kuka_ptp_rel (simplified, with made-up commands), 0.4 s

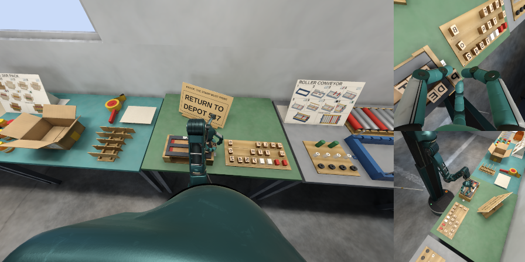R joints -18 17 125 -13 -108 138, 468 21 959, 12 -53 -84, -76 -59 27, 24, tips 0 -24 152, 12 7 148, -21 12 152. Torso joints 668. Base. Camera 101 20 1554, 57 16 -81, 27 -96 0

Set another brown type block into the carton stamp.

PTP_REL {A1 -13.75, A2 0.34, A3 -1.86, A4 -8.12, A5 -1.03, A6 9.28}
GRIP(9.5)
